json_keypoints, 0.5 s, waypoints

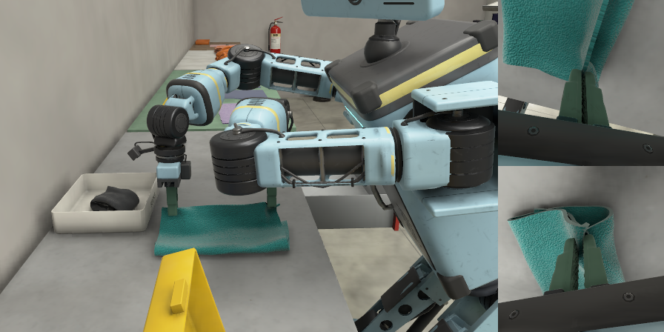R 561 -63 871, 0 4 -100, 4 -100 -4, 8. L 330 -90 879, 0 10 -99, 5 -99 -10, 2. Base. Camera 377 920 1330, 1 -94 -34, -100 0 -1
{"right": {"points": [560.6, -67.7, 990.8, 560.4, -49.1, 871.4, 561.5, -77.0, 870.3]}, "left": {"points": [329.9, -101.8, 998.0, 330.2, -100.6, 877.5, 329.1, -78.5, 879.8]}, "base": [0.0, 0.0, 0.000]}

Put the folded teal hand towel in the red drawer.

{"right": {"points": [555.1, -51.7, 995.4, 555.4, -38.4, 875.5, 556.4, -63.8, 875.4]}, "left": {"points": [353.0, 19.5, 1060.2, 353.5, 8.1, 940.3, 352.6, 28.1, 940.1]}, "base": [-0.1, -0.1, 0.000]}
